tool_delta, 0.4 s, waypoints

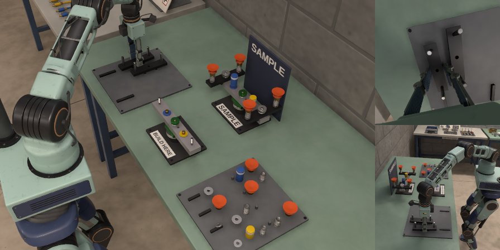R -212 1048 1399, 0 100 -1, 56 -1 -83, 40. Base. Camera 1935, 0 72 70, 100 0 0

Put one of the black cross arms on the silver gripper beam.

R500500500500500500481 B500500500
